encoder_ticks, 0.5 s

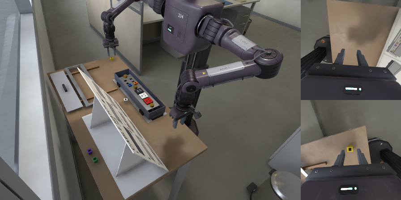R joints 95 94 -120 105 -66 -7 21, 326 -481 56, 0 0 -100, -98 19 0, 38. L joints 107 83 -128 119 -71 -8 34, 348 367 94, 0 0 -100, 100 0 0, 38. Torso joints 770. Base. Camera 841 774 830, -43 -58 -69, -83 55 6
3127,3113,681,3239,1302,1972,2282,38,3265,2989,596,3399,1245,1958,2434,38,770,0,0,2048

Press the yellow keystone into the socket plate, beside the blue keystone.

3127,3112,682,3243,1302,1969,2287,38,3265,2989,596,3399,1245,1958,2434,38,770,0,0,2048
